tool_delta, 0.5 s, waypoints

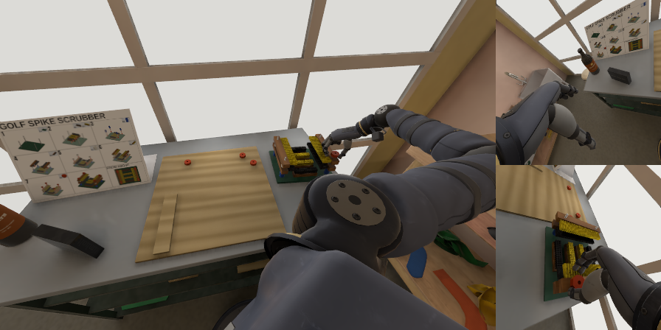R 361 468 544, 0 100 0, -89 0 46, 36, tips 13 17 125, 24 67 125, 7 69 125, -10 43 56, -22 42 51. L -463 141 -108, 0 100 0, 79 0 -61, 96, tips 15 12 123, 21 -106 124, 4 -106 125, -13 -107 122, -28 -104 102. Base. Head -52 44. Camera 604, 0 70 71, 100 0 0

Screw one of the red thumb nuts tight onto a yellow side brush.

R499536499500500486503t502504499i500508500m500505500r500498507l501498506 L498498501500500500500 B500500501
